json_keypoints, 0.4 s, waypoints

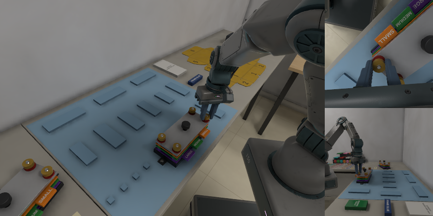R 321 -180 87, 0 0 -100, 95 30 0, 23. Base. Camera 483 361 543, 0 -77 -63, -99 -8 9
{"arm": {"points": [320.2, -180.4, 207.4, 300.2, -186.8, 87.3, 341.3, -173.7, 87.5]}, "base": [0.0, 0.0, 0.000]}

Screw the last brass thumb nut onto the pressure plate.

{"arm": {"points": [319.8, -180.7, 207.4, 305.0, -187.7, 87.5, 334.9, -174.5, 87.4]}, "base": [0.1, 0.0, 0.000]}
